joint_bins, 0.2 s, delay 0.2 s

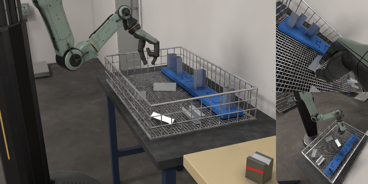R joints -49 7 116 -27 -97 23, 454 309 144, 0 -17 -99, 97 23 -3, 7, tips 20 37 148, 21 75 150, 8 53 90, -13 48 79. Torso joints 649. Base. Camera 709 -1371 644, -17 92 -36, 98 17 -4

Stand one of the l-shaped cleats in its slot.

120 113 129 111 129 136 15 128 128 128 128 128 128 128 128 128 128 128 128 128 128 128 128
